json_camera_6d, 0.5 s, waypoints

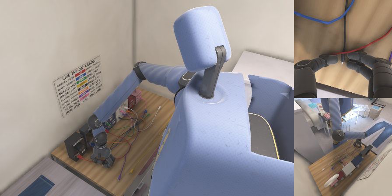R -289 436 1426, -6 80 60, 97 18 -14, 22, tips 0 -24 159, 15 21 159, -15 21 160. Base. Camera 1234, 4 -79 -61
{"arm": {"position": [-0.289, 0.436, 1.426], "rotation": [0.222, -0.575, 0.788, 0.973, 0.179, -0.143], "gripper": 0.022, "thumb": [0.000, -0.024, 0.159], "index": [0.015, 0.021, 0.159], "middle": [-0.015, 0.021, 0.160]}, "base": [0.000, 0.000, 0.000]}

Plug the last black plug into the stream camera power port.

{"arm": {"position": [-0.281, 0.420, 1.451], "rotation": [0.222, -0.574, 0.788, 0.973, 0.179, -0.144], "gripper": 0.024, "thumb": [0.000, -0.024, 0.159], "index": [0.015, 0.023, 0.161], "middle": [-0.015, 0.021, 0.160]}, "base": [0.000, 0.000, 0.001]}
